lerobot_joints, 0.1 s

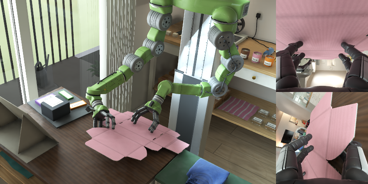R joints 10 11 44 22 97 -80 73, 672 -79 942, 47 82 -34, 33 -51 -79, 50, tips 18 -33 146, 18 33 147, -18 33 146, -18 -32 146. L joints -43 -33 41 91 -19 -71 -20, 482 13 916, 80 0 -60, 0 100 0, 100, tips 18 58 147, 18 -58 146, -18 -58 147, -18 58 147. Torso joints 779. Base. Camera 1646 827 1968, -69 -51 -51, -62 79 5
{"right_j1.pos": 10.3, "right_j2.pos": 11.5, "right_j3.pos": 43.6, "right_j4.pos": 21.6, "right_j5.pos": 96.8, "right_j6.pos": -79.9, "right_j7.pos": 73.3, "right_grip.pos": 39, "right_thumb_x.pos": 18.4, "right_thumb_y.pos": -33.0, "right_thumb_z.pos": 146.4, "right_index_x.pos": 18.4, "right_index_y.pos": 32.6, "right_index_z.pos": 146.6, "right_middle_x.pos": -18.4, "right_middle_y.pos": 33.0, "right_middle_z.pos": 146.5, "right_ring_x.pos": -18.4, "right_ring_y.pos": -32.4, "right_ring_z.pos": 146.3, "left_j1.pos": -42.8, "left_j2.pos": -33.5, "left_j3.pos": 40.8, "left_j4.pos": 90.6, "left_j5.pos": -19.2, "left_j6.pos": -70.7, "left_j7.pos": -19.6, "left_grip.pos": 79, "left_thumb_x.pos": 18.4, "left_thumb_y.pos": 57.7, "left_thumb_z.pos": 146.5, "left_index_x.pos": 18.4, "left_index_y.pos": -57.8, "left_index_z.pos": 146.4, "left_middle_x.pos": -18.4, "left_middle_y.pos": -57.6, "left_middle_z.pos": 146.6, "left_ring_x.pos": -18.4, "left_ring_y.pos": 57.8, "left_ring_z.pos": 146.9, "t1.pos": 778.6, "forward.pos": 0.0, "left.pos": 0.0, "turn_left.pos": 0.0}

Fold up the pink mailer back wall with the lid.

{"right_j1.pos": 12.5, "right_j2.pos": 9.9, "right_j3.pos": 42.4, "right_j4.pos": 24.3, "right_j5.pos": 104.7, "right_j6.pos": -86.6, "right_j7.pos": 65.2, "right_grip.pos": 39, "right_thumb_x.pos": 18.4, "right_thumb_y.pos": -33.0, "right_thumb_z.pos": 146.4, "right_index_x.pos": 18.4, "right_index_y.pos": 33.1, "right_index_z.pos": 146.3, "right_middle_x.pos": -18.4, "right_middle_y.pos": 33.2, "right_middle_z.pos": 146.2, "right_ring_x.pos": -18.4, "right_ring_y.pos": -33.1, "right_ring_z.pos": 146.0, "left_j1.pos": -42.9, "left_j2.pos": -33.1, "left_j3.pos": 40.1, "left_j4.pos": 89.9, "left_j5.pos": -19.9, "left_j6.pos": -69.7, "left_j7.pos": -19.0, "left_grip.pos": 79, "left_thumb_x.pos": 18.4, "left_thumb_y.pos": 57.8, "left_thumb_z.pos": 146.5, "left_index_x.pos": 18.4, "left_index_y.pos": -58.2, "left_index_z.pos": 146.6, "left_middle_x.pos": -18.4, "left_middle_y.pos": -57.9, "left_middle_z.pos": 146.6, "left_ring_x.pos": -18.4, "left_ring_y.pos": 58.1, "left_ring_z.pos": 146.9, "t1.pos": 778.5, "forward.pos": 0.1, "left.pos": 0.0, "turn_left.pos": 0.0}
